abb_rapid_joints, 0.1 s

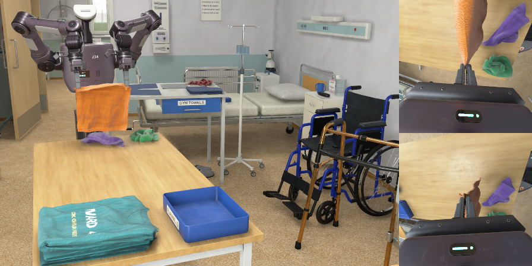R joints 139 22 -120 95 -72 33 69, 526 -101 1183, 21 1 -98, -98 -1 -21, 4. L joints 144 24 -127 98 -67 35 -112, 525 132 1182, 20 -1 -98, -98 0 -20, 3. Torso joints 760. Base. Camera 2671 -275 1530, -90 33 -27, 35 94 0
T_ROB_R: MoveAbsJ [139.4,22.0,-120.0,95.5,-71.8,32.8,69.1], vmax, fine, tool0;
T_ROB_R: g_MoveTo 3.8;
T_ROB_L: MoveAbsJ [144.2,24.3,-127.2,98.2,-67.2,35.4,-111.7], vmax, fine, tool0;
T_ROB_L: g_MoveTo 3.5;
Set_torso [760.4];
Set_base [0.0,0.0,0.0];

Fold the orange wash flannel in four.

T_ROB_R: MoveAbsJ [139.5,22.2,-120.1,96.0,-72.1,32.5,69.4], vmax, fine, tool0;
T_ROB_R: g_MoveTo 0.0;
T_ROB_L: MoveAbsJ [144.4,24.2,-127.3,98.6,-67.6,35.1,-111.4], vmax, fine, tool0;
T_ROB_L: g_MoveTo 0.0;
Set_base [40.1,4.5,0.0];
